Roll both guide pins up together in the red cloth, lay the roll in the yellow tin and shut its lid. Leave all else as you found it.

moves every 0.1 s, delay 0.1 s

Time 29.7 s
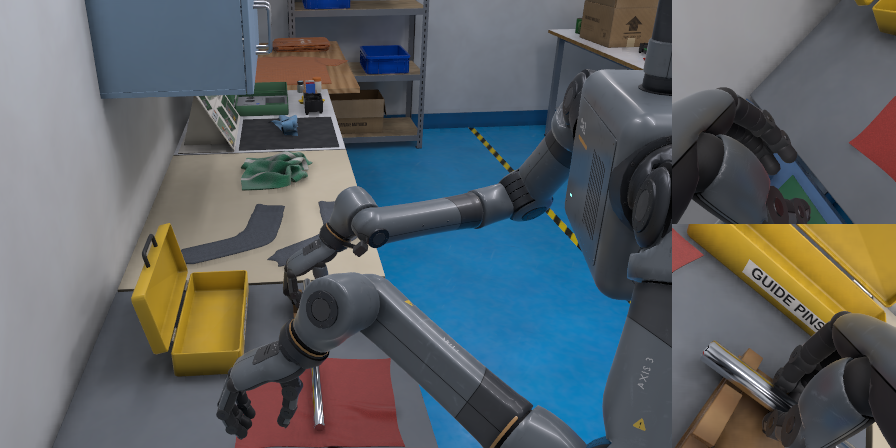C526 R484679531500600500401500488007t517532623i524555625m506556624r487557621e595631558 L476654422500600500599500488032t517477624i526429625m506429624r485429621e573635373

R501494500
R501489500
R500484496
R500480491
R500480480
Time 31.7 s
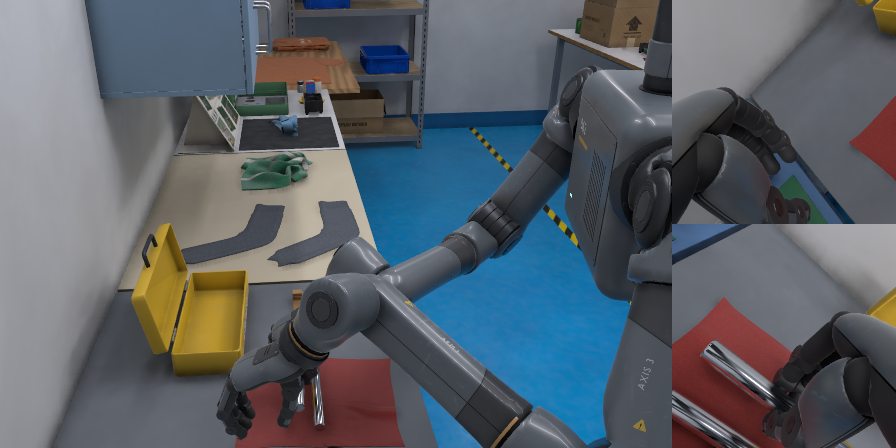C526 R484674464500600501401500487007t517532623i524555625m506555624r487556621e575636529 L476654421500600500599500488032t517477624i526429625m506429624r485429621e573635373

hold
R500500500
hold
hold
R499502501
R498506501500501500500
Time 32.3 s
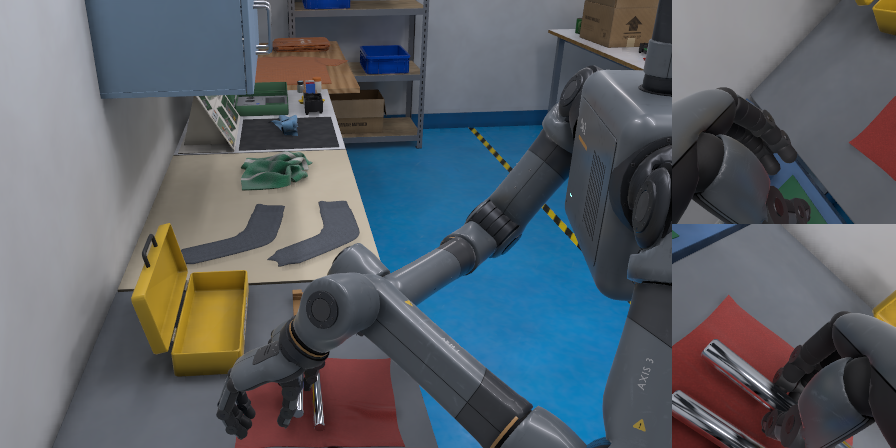C526 R484675464500600500401500487007t517532623i524555625m506555624r487556621e574636529 L476654421500600500599500488032t517477624i526429625m506429624r485429621e573635373

R498510501
R498512501499501500500
R498510501499501500500
R499507501500501500500t502516495i499489496m500496499r500497499
R500503500t501506499i500496499m500499500r500499500
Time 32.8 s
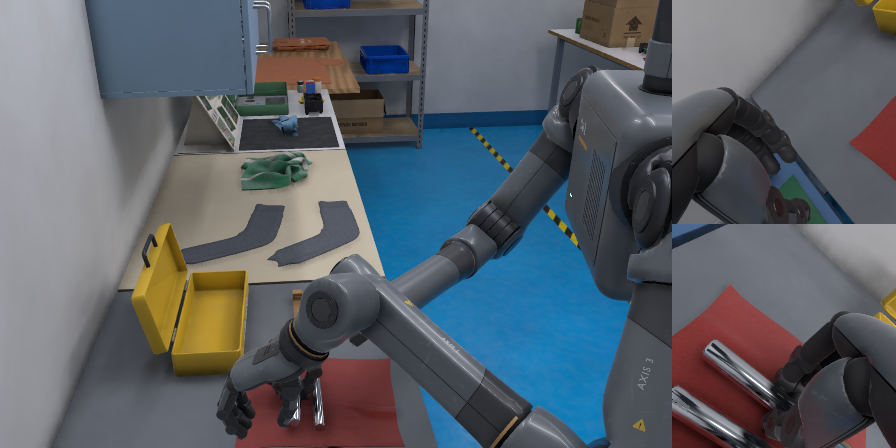C526 R483680464500600500401500488007t517532623i524555625m506555624r487556621e575637528 L476654421500600500599500488032t517477624i526429625m506429624r485429621e573635373

Rt500499500i500501500m500501500r500501500
Ri500502500r500501500
Rt500499500i500502500m500502500r500502500
Rt500498500i500503500m500503500r500503500
Rt500495500i501509500m500508500r499507500
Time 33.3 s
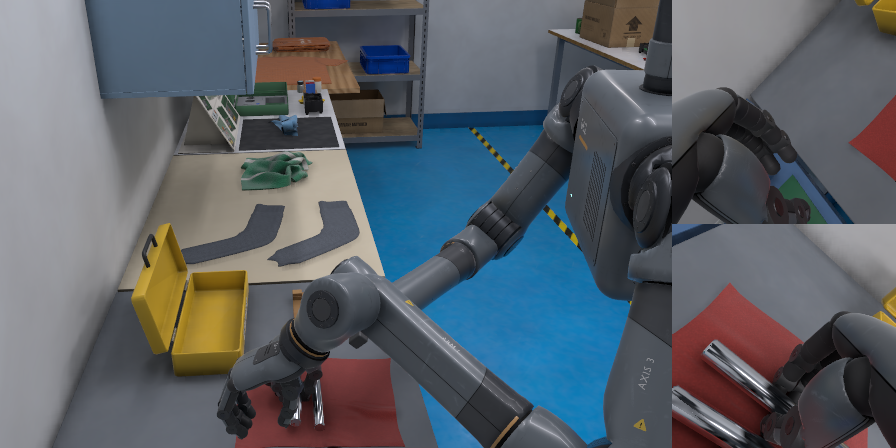C526 R482681464500600500401500489010t517529623i524556624m506557624r486558621e575637527 L476654422500600500599500488032t517477624i526429625m506429624r485429621e573635373

Rt500493500i501513500m500512500r499509500
Rt499492500i501514500m500512500
Ri501510500m500509500
Ri501507500
Rt500501501i500504501r500499500
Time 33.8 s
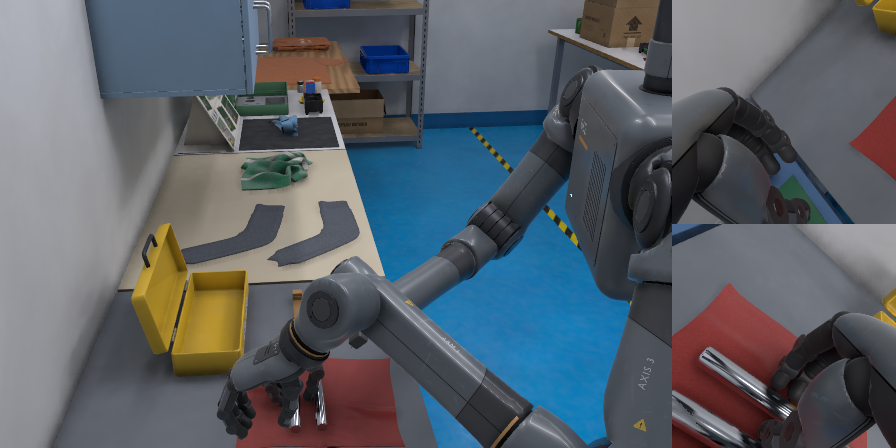C526 R482681464500600500401500489029t517523623i526569624m506570624r486567621e574637527 L476654421500600500599500488032t517477624i526429625m506429624r485429621e573635373

Rt500510499i500497500m500498500r500498500
Rt501518496i499492499m500495499
Rt502524493i499488498m500493499
Ri499490498m500494499
R501500501t501508498i500494499m500497500r500496499
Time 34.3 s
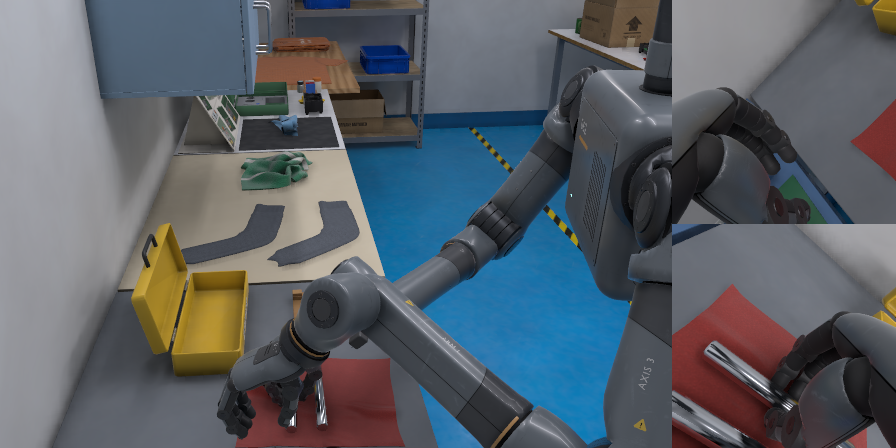C526 R482681464500600500401500489014t517536621i525567623m506567623r486566621e575637527 L476654421500600500599500488032t517477624i526429625m506429624r485429621e573635373

R501496501t501504499i500496499m500498500r500497499
R499492502t501503500 L500501501
R495486505500499500500t500498500i500499500m500501500r500501500 L499504505
R492484511500497500500t500491502i500503501m500503501r500505500 L499508511
R487488519500496500500t499486502i501506501m500505501r499507500 L498514519
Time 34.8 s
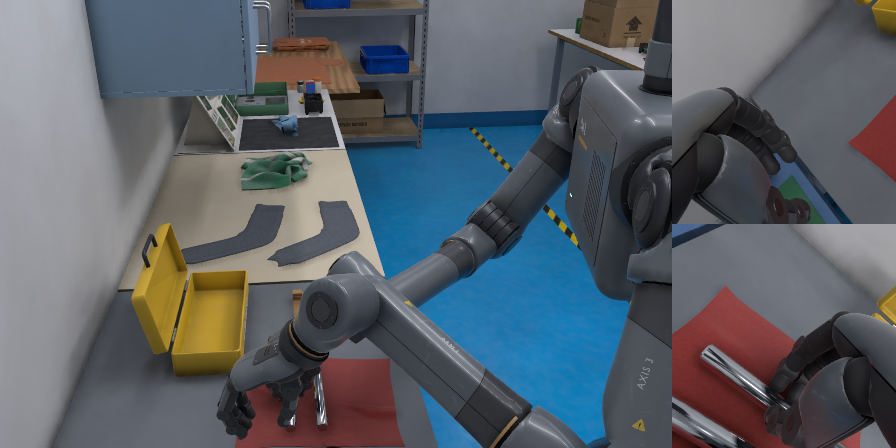C526 R482678465500600500401500489011t518537621i525564623m506566624r486564621e574636528 L476654422500600500599500488032t517477624i526429625m506429624r485429621e573635374

R482491525500495500500t499488502 L496521528
R480496527500495500500 L495528535
R482499525500495500500m500501500 L495530538
R488500518500496500500 L496528535
R492500512 L497523529
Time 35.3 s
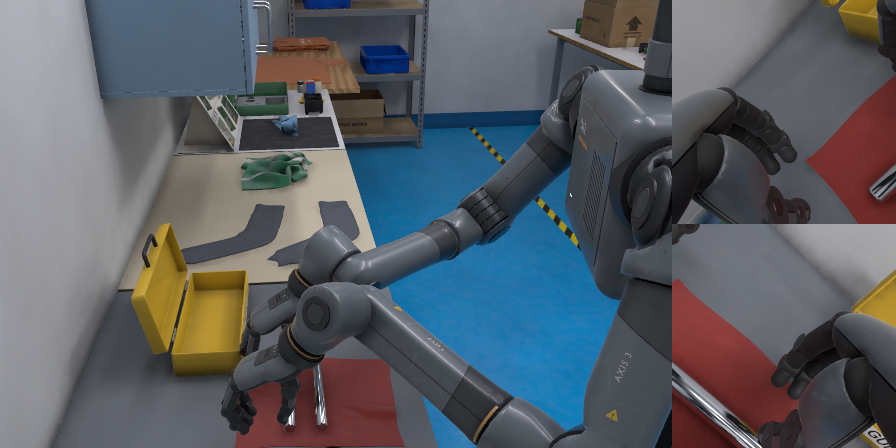C526 R473675477500600500402500480031t516523624i526570624m506571625r485571621e570632535 L474667437501600500599499488032t517477624i526429625m506429624r485429621e570638383

R497500505500499501500 L498516520
R499500501 L499510512
R500500500500500500500
hold
hold
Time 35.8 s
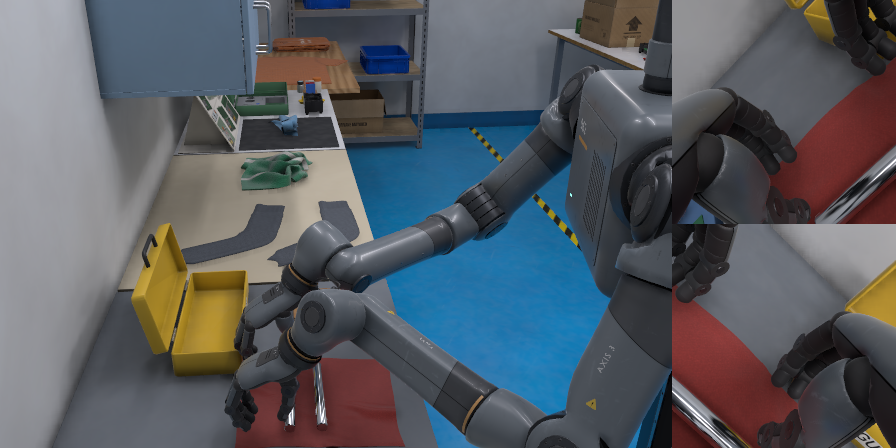C526 R471675480500600500403500478032t516522624i526570624m506571625r485571621e570631537 L473674447500600500599500488032t517477624i526429625m506429624r485429621e568639389

L500500500
hold
R501501499
R501502499
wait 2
R500499498500498500500
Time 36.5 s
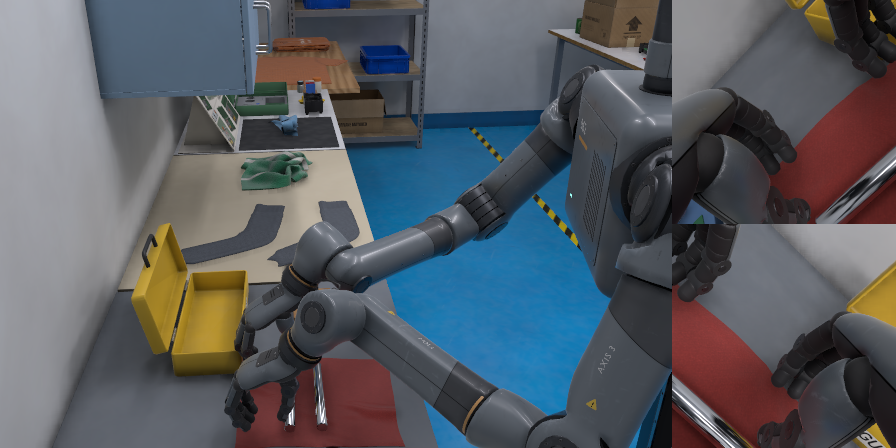C526 R471675480500600500403500478032t516522624i526570624m506571625r485571621e570631536 L473674447500600500599500488032t517477624i526429625m506429624r485429621e568639389

R500499496500496500500 L499500499
R499499493500493500500 L498500498
R498499491500491499500 L496500498
R496500491499492499500 L495502498
R494501493499494500500r500503501 L493504499
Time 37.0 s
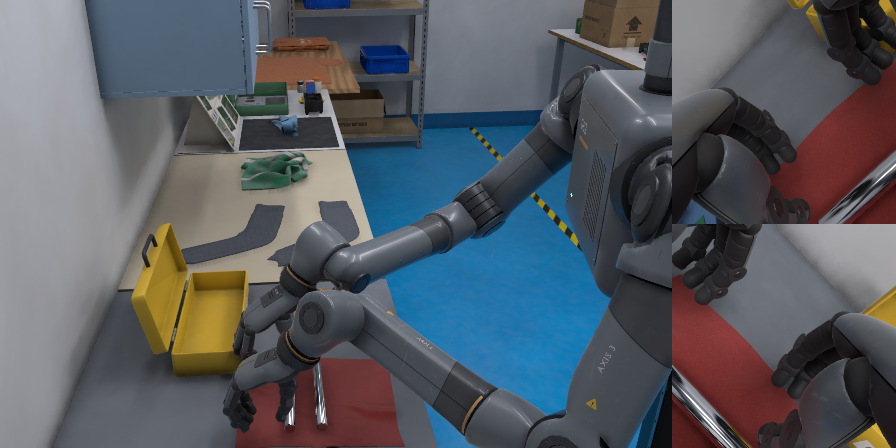C526 R471675478500600500404500470032t516522624i526570624m506571625r485569620e568630537 L472674447500600500599500488032t517477624i526429625m506429624r485429621e567639389

R494503496r500505501 L493504499
R494503499 L495503500
Rr500503501
R499500500r500501500 L500500500
hold
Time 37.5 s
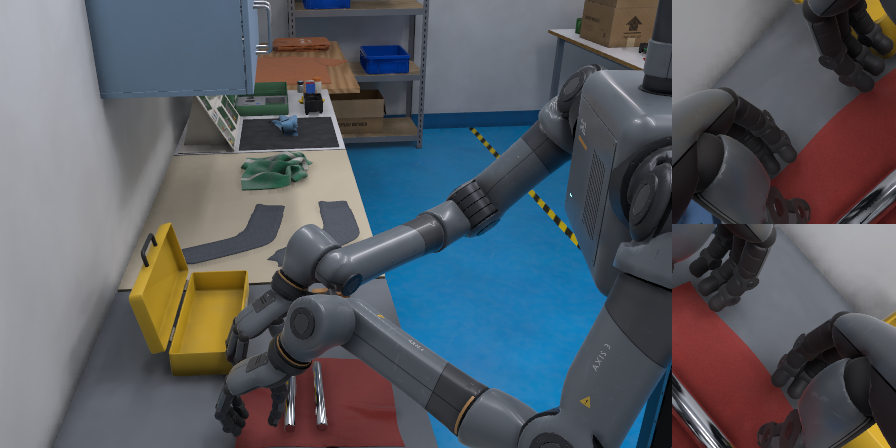C526 R468676475500600500407500464032t516522624i526570624m506571625r485572621e566629535 L469676446500600500599500488032t517477624i526429625m506429624r485429621e566639390

hold
R500501500 L500501500
R500506500r500499500 L500506500
R501512500 L500512500
R501517500501500500500 L500517500
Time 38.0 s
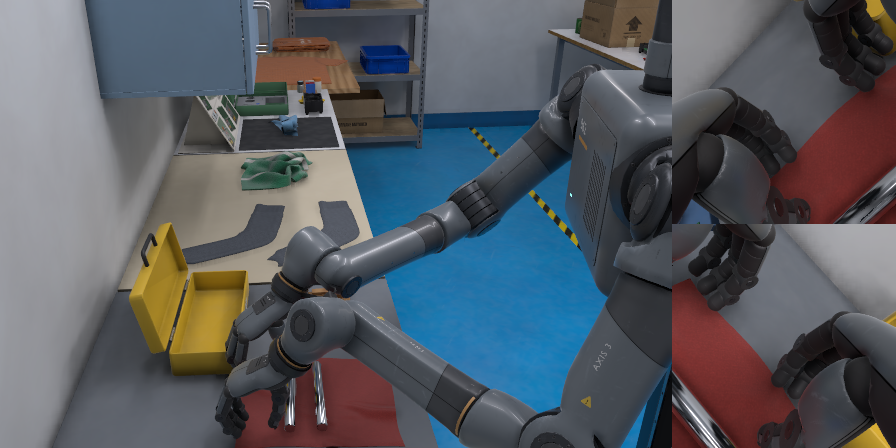C526 R468677476500600500407500464032t516522624i526570624m506571625r485573621e566629535 L469677446500600500599500488032t517477624i526429625m506429624r485429621e566639390

R500519500r500499500 L500519500
R500517500 L500517500
R501516501500500499500i500501501 L501518499
R500515502 L500515499
R499513502t502500500i500501501 L500513499t502501501m500499501
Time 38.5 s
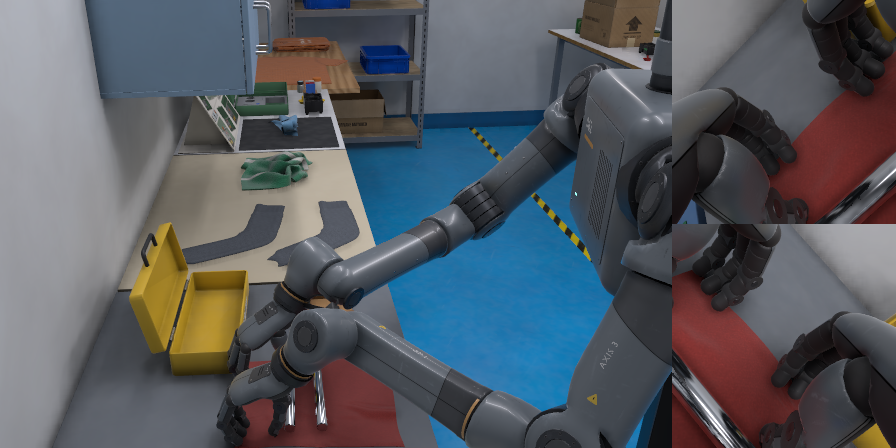C526 R469681475499600500407499464031t515523624i526570624m506570624r485571621e566630533 L469681446499600501599502488031t516477623i526429625m506429624r485429621e566639391

R500512502m500501501 L500512499
R500511502t503501500m500502501 L500511499
Ri500503501
R500510502i500503500 L500510499t503501501i500499500
Ri500504500
Rm500502501 Lt503502501
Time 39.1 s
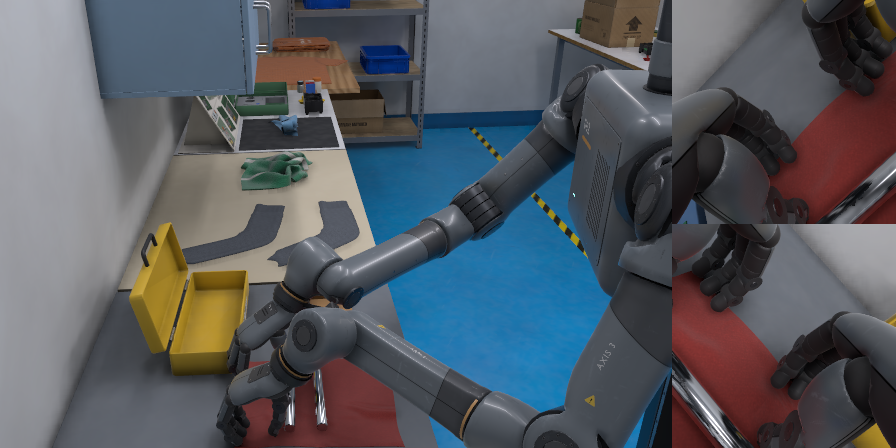C526 R469681475499600500407499463031t517522624i526570625m506570624r485571621e566630534 L469681446499600500599501488031t516477623i526429625m506429624r485429621e566639391

Rm500503501
hold
Rt500503500i500500501m500499501r500497500 Lt502498500i500502500m500502500r500503500
R500510501t500505500i500497500m500496500r500495500 L500510499500500498500t501495500i500504500m500505500r500505500
R500510501500500497500i500496500r500495500 L500509499499500497500r500505500
R502510502t500505500i500495500m500495500r500495500 L501509499t500495500i500504500m500504500r500505500
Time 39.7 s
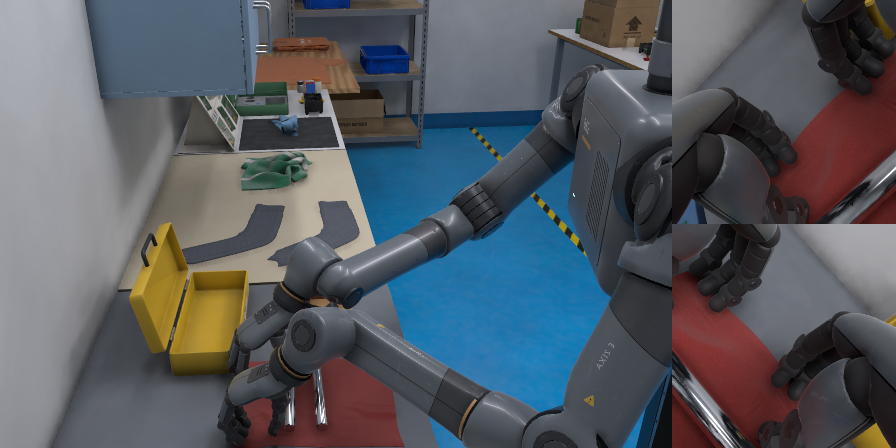C526 R469681475499600500407499463029t517524624i526570624m506568624r486568621e566630534 L469681446501600500599499487027t516475624i526431624m506433624r486432621e566639391

R503509502t500505500m500496500r500495500 L502509499t500495500i500504501m500504501r500505500
R504509502t500505500i500496501m500496501r500495500 L503509499t500495500m500504501r500505500
R503510502501501499500t500505500i500496501m500496501r500495500 L504509499t501494500i500504500m500504500r500505500
R503510502t501505500i500495500m500496500r500495500 L504510498t500494500i499506500m500505500r500505500
R504510502t501506500i499494500m500495500r500495500 L504510498t500494500i499506500m500505500r500505500
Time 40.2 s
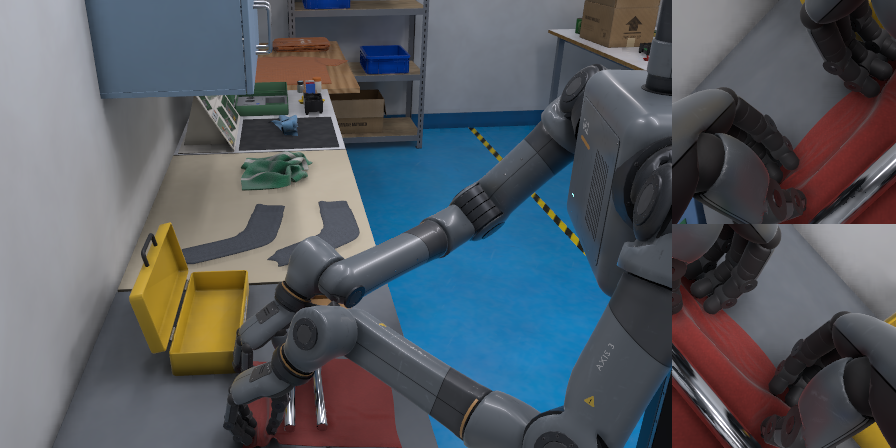C526 R470681475500600500407500464017t516529624i525563625m506561625r486560621e567630534 L470681447501600500599499487014t516468624i525437625m506439624r486440621e567639391

R504510502t501506500i499494500m500495500r500495500 L503510498t500494500i500505500m500505500r500506500
R504510502t501506500i499494500m500495500r500495500 L503510498t501494500i499506500m500505500r500506500
R504510502t501506500i499494500m500495500r500494500 L504510498t501493500i499506500m500505500r501506500
R504510502t501506500i499493500m500495500r501494500 L504509497t501493499i499506499m500505500r501506500
R503510503t501507500i499493499m500495500r501494500 L503510497t501493499i499507499m500505500r500505500
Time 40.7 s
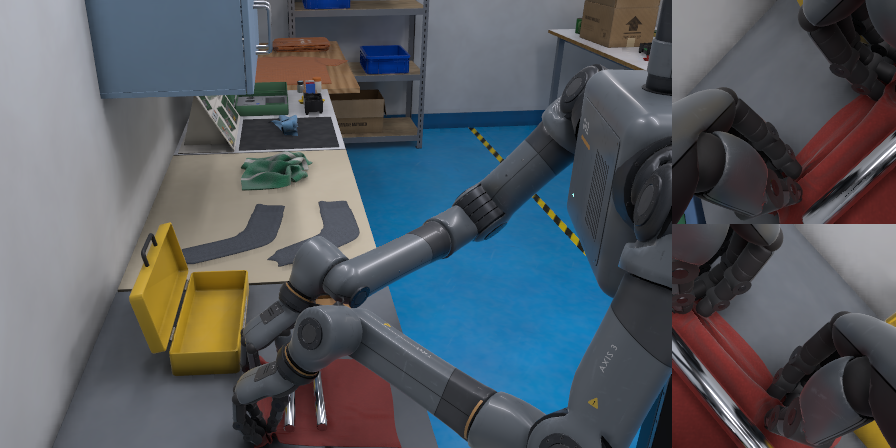C526 R471681475500600500407500464003t516536624i524556625m506555625r487553621e568631535 L472681447501600500599499487000t516461624i524444625m506446625r487447621e568640390

R503511503t501507499i499493498m500495500 L502510497t501494500i499507499m500505500
R502510503i500496499m500497500 Lt501492498i500505498m500502499
Rt502513496i499490497m500496498 L502510497t503480493i499511496m500506497
Rt503523491i499485494m500493496 Lt504470487i499516493m500510495
Rt504530486i498481491m500491495 Lt504469486i499516493
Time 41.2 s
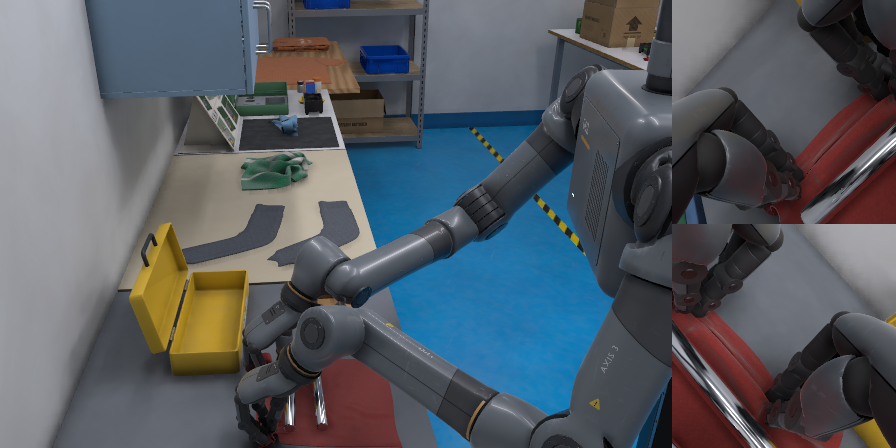C526 R472681475500600500407500464000t516539625i524553626m506552625r487547621e568631535 L473681447501600500599499487000t516459625i524450625m506448625r487452621e568640390

Ri498481492
Rt504529487 Lt505469487
R501509503 L500509497
R502507503 L501506497
R503503503 L503502497
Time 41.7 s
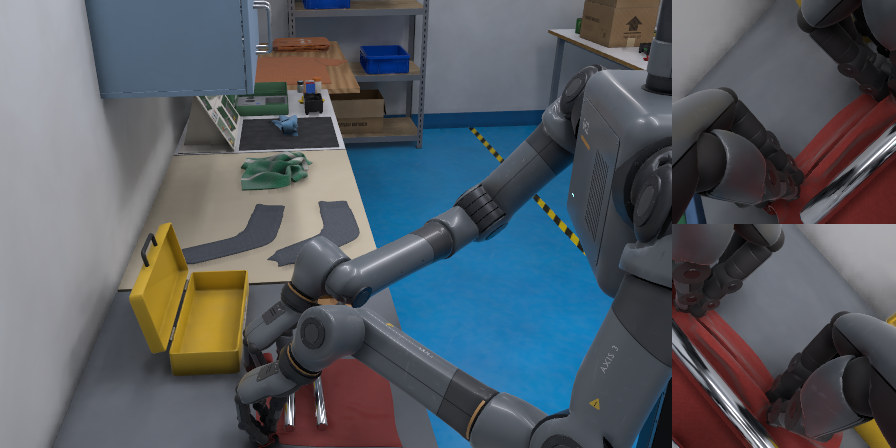C526 R472681475500600500407500464000t516540624i524552625m506552625r487547621e569631535 L473681447501600500599499487000t515458625i524452624m506449625r487452621e568640390

R504495503 L504495497
R507488503 L507488497500500500500m500511495
R511483502 L511483499
R516484501 L516484500
R520488501 L520488500i499515493
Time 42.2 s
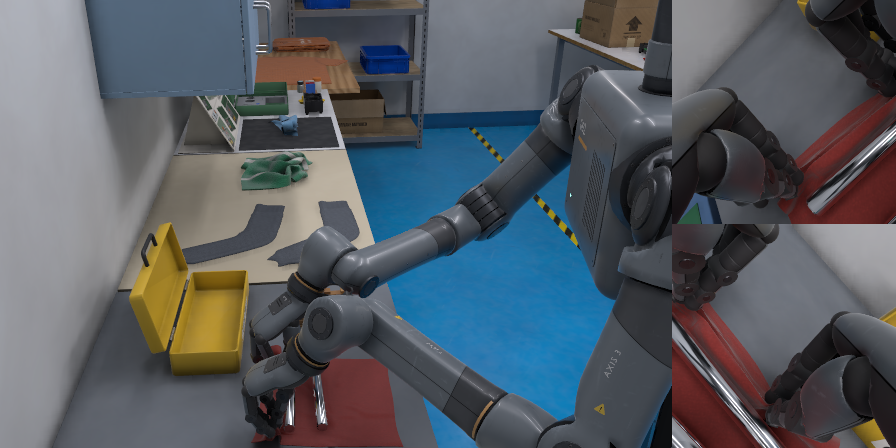C526 R476676476501600500407501464000t516540624i524552625m506552625r487547621e571632537 L477675446501600500599499487000t514456624i524452624m506450625r487452621e571640389

R523493502 L523494500t506470487
R524498502 L524498500
R524502501 L524502501
R521506501 L522505501
R518507501 L518507500t502502500i500499500m500499499r500496500
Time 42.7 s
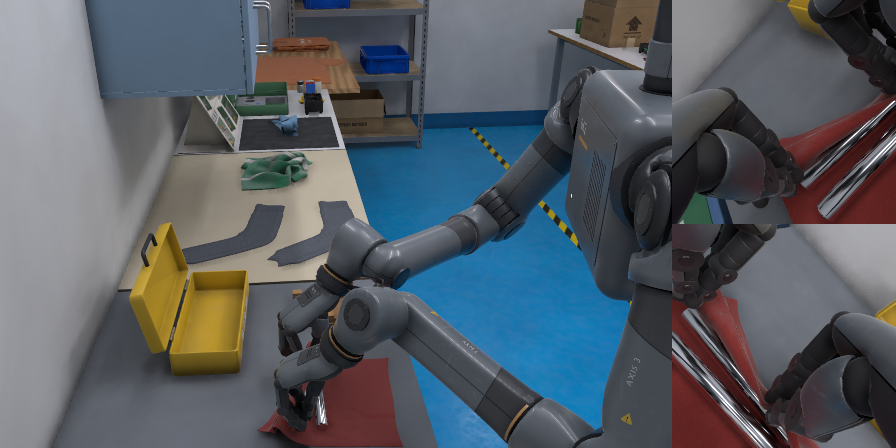C526 R489674477501600500407501464000t516540624i524552625m506552625r487547621e579635542 L489674447501600500599499487000t514455624i524450625m506449626r487452621e579642386

R513507500 L512506500
R507505500 L507504500t502502499i500499500m500499499
R503502500 L503502500
L501501500
Lt501497499i500502499m500501500
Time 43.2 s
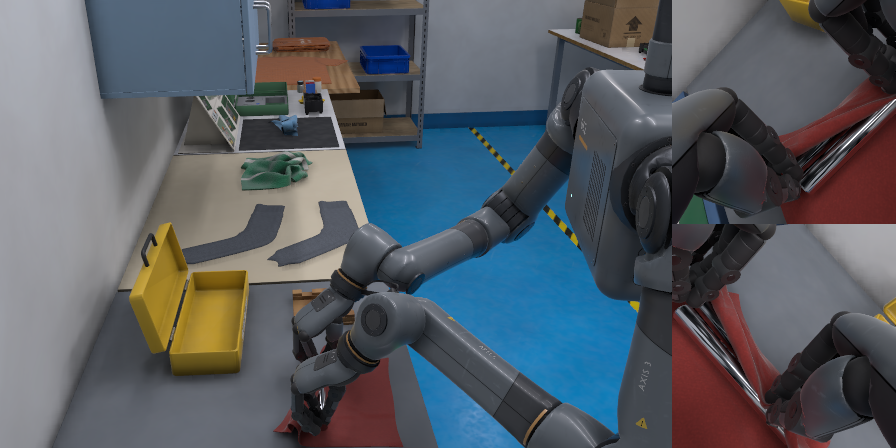C526 R493676477501600500407501464000t516540624i524552625m506552625r487547621e584636544 L494676446501600500599499487000t516459624i524448625m506448625r487448621e585642385

Lt501496499
Li500502499m500502499
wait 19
Li500501500
hold
hold
hold
Lt501497499
hold
hold
Li500502499
hold
hold
hold
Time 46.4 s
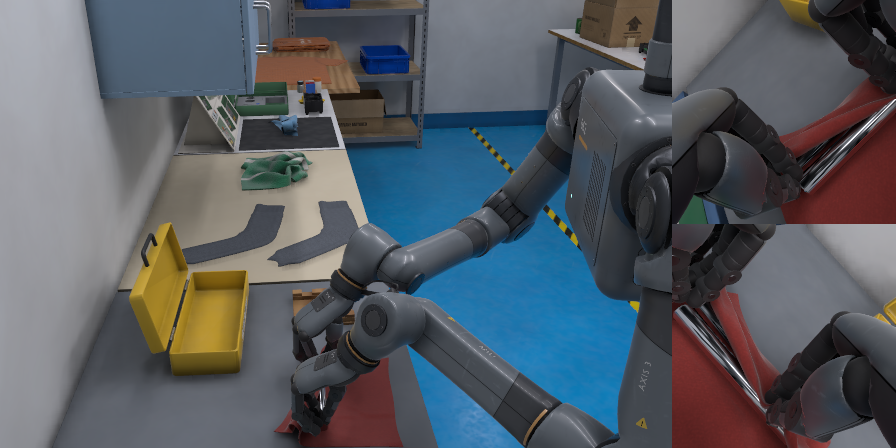C526 R493676477502600500407502464000t516540624i524552625m506552625r487547621e584636544 L494676446502600500599498487000t516458623i524448625m506449624r487448621e585643385

Lt501497498
hold
L500499500t501497499
L500495500t501502500i500497500m500496500r500496500
L498491500t501511501i501489501m500488501r499492500
L493488499t501515500i501489500m500490500r499487500
L486488498t500513500i501487500m500488500r499491499
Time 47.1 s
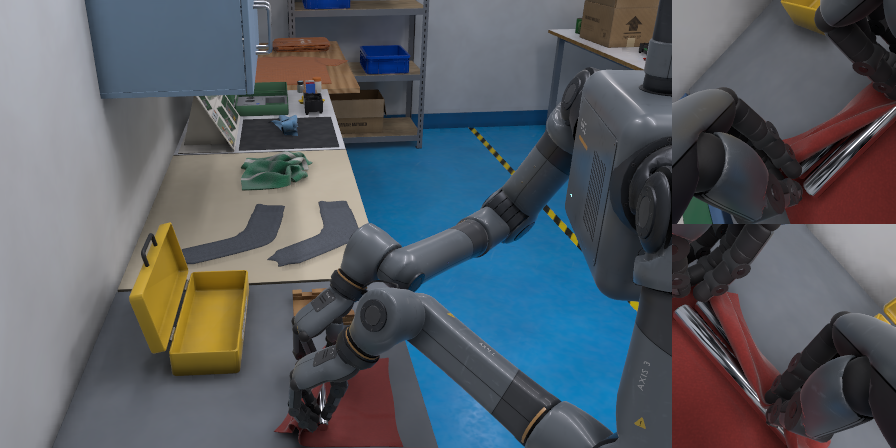C526 R493676477502600500407502464000t516540624i524552625m506552625r487547621e584636544 L493673446501600500599499487006t517464623i524442625m506442625r487443621e584642385

L479491497500501501500i501492500r499492500
L474494495500502501500i500496500e480495498
L474499495
L478503496500501501500t500500501r500499500
L486505497
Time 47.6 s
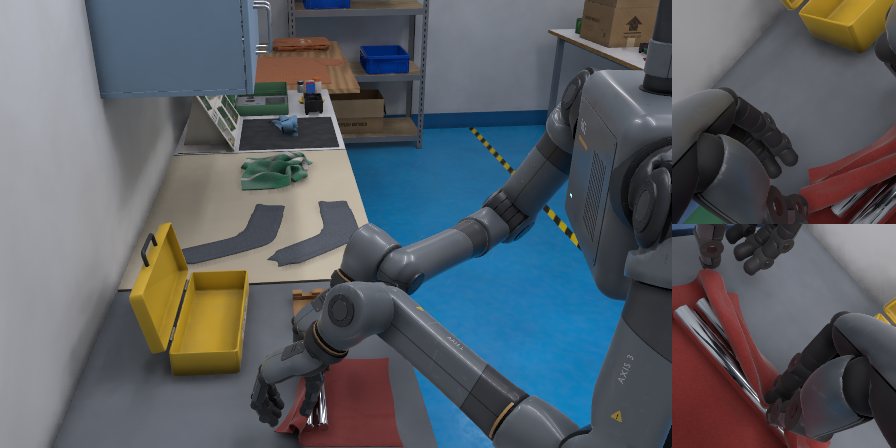C526 R493676477502600500407502464000t516540624i524552625m506552625r487547621e584636543 L481670444501600500599499485025t517474623i525433625m506433624r486433621e575641385

L492504499
L497503500
hold
hold
hold
L504500500501502500500t500502500i500498500m500497500r500497500
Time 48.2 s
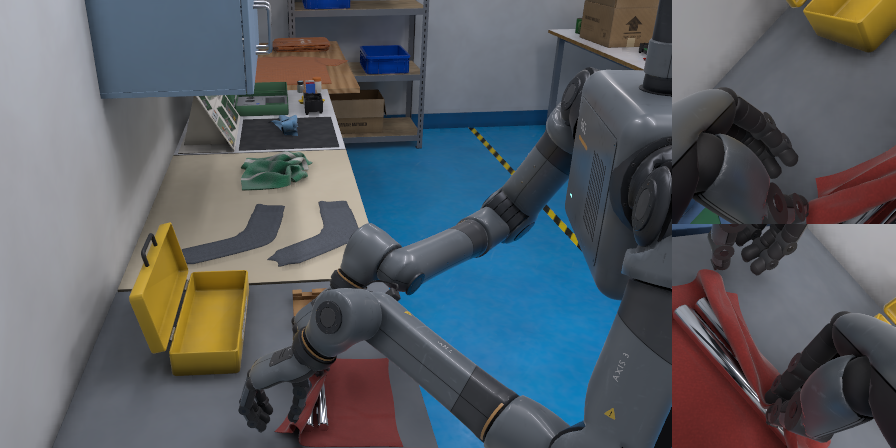C526 R493676477502600500407502464000t516540624i524552625m506552625r487547621e584636544 L478672444500600500599500485025t516474624i525433625m506433624r486433621e573640386

L508501501501504500500t500504500i500496500m500496500r500496500
L511504501500506500500
L513508501500506500500
L511511501500505500500
L507513501
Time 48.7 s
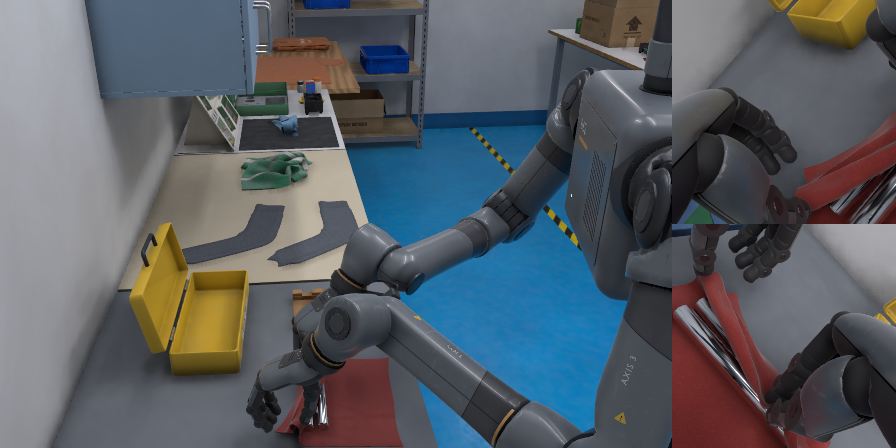C526 R493676477502600500407502464000t516540624i524552625m506552625r487547621e584636544 L482674444500600500597500477032t516478624i526429625m506429625r485429621e576640383

L503512501500501500500
L501509501
L500504500
hold
hold
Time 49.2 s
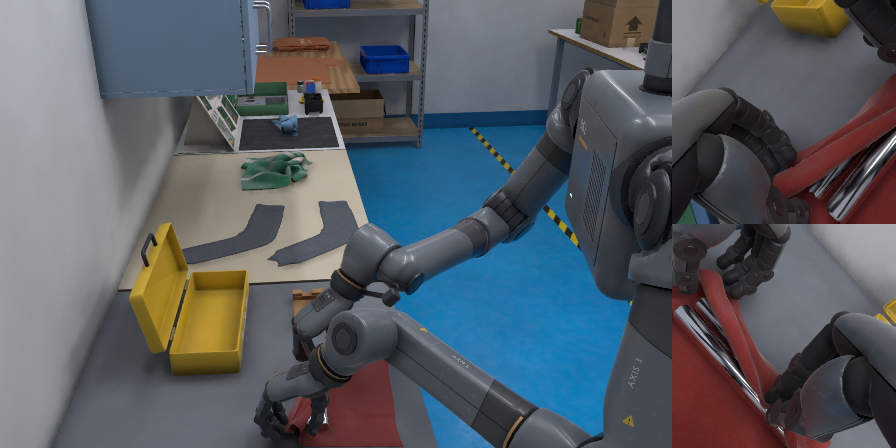C526 R493676477502600500407502464000t516540624i524552625m506552625r487547621e584636544 L484679445500600500597500475033t516478624i526429625m506429625r485429621e578641383

L500500500t500492500i499506500m500505500r500505500
hold
Li499506500m500505500r500505500
Lt500494500i499506500m500505500r500505500
Lt500495500i499506500m500505500r500505500
Lt500495500i499506500m500505500r500505500
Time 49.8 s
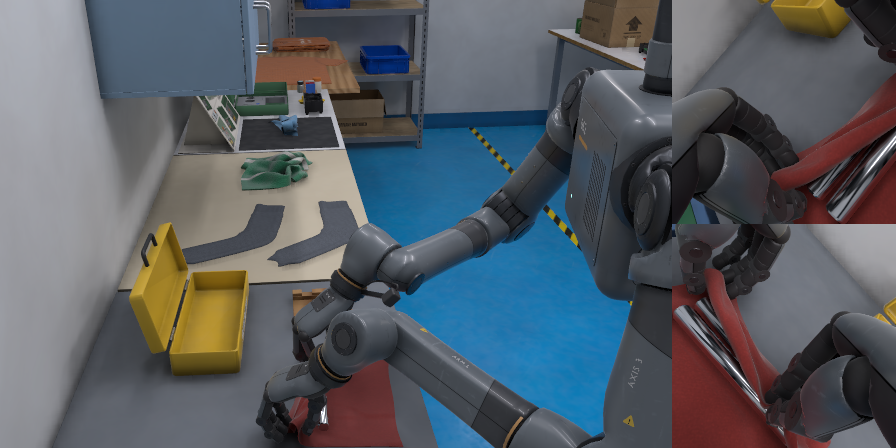C526 R493676477502600500407502464000t516540624i524552625m506552625r487547621e584636544 L484679445500600500597500475018t516470624i525436625m506435625r486435621e578641383

Lt500494500i499507500m500505500r500505500
Lt500494500i499507500m500505500r500505500
Lt500494499i499507499m500505500r500506500
Lt500494500i499507499m500505500r501506500
Lt500494500i499507499m500505500r501506500
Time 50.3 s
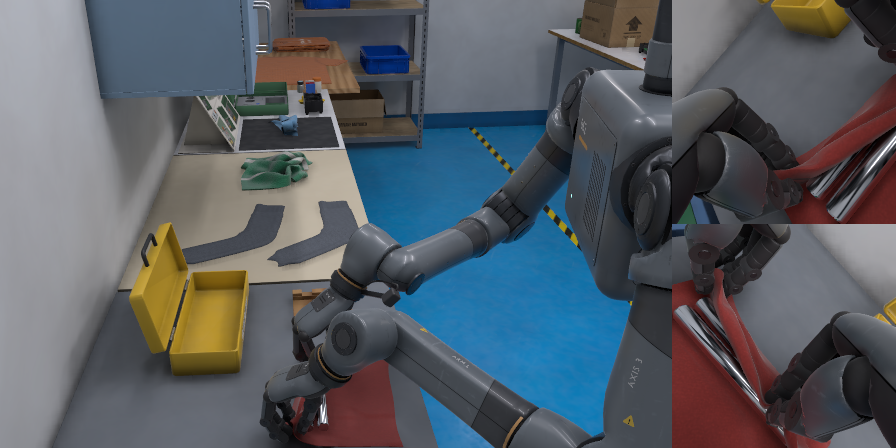C526 R493676477502600500407502464000t516540624i524552625m506552625r487547621e584636543 L484679445500600500597500475001t516462624i524446625m506443625r487443621e578641383

Lt501493500m500505500r501506500
Lt501496499i500504499m500506500r501506500
Lm500506499
Lt503482495i499509497m500504498
Lt504472490i499514494m500505496
